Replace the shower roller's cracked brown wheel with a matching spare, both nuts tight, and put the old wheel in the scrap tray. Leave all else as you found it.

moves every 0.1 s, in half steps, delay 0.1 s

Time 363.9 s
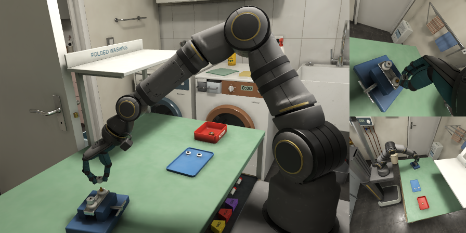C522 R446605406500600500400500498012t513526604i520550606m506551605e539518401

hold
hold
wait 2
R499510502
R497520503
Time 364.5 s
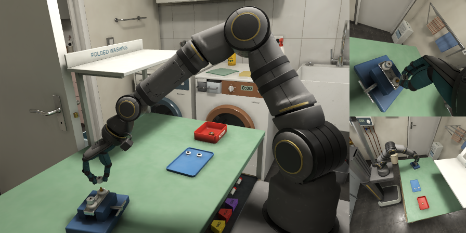C522 R446605406500600500400500498012t513526604i520550606m506551605e539518401

R497526503t502510497m499495498
R497524501
R499522502
R500518500
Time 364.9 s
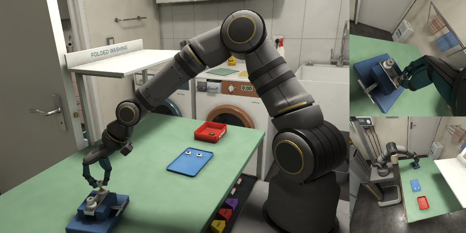C522 R446609406500600500400500498012t513526604i520550606m505550605e537520402

hold
hold
hold
hold
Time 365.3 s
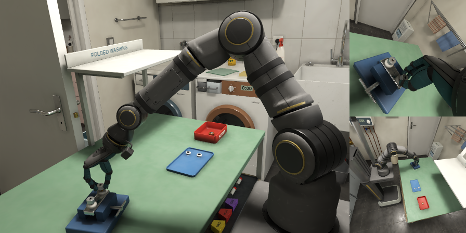C522 R446611406500600500400500498012t513526604i520550605m505550605e537520402

R500500500500514500500
R500502500500530500500
R500502500501552498500
R500502500501568498500e461472386
R500500500500580500500
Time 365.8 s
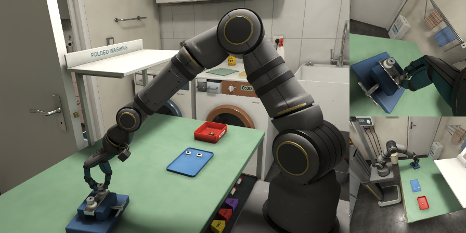C522 R446611406500600500400500510011t513526604i520550605m505550605e534518396

R499498502500592500500e460490372
R499496502502604501500
R499496502504616501500e456516392
R499496502506626502500
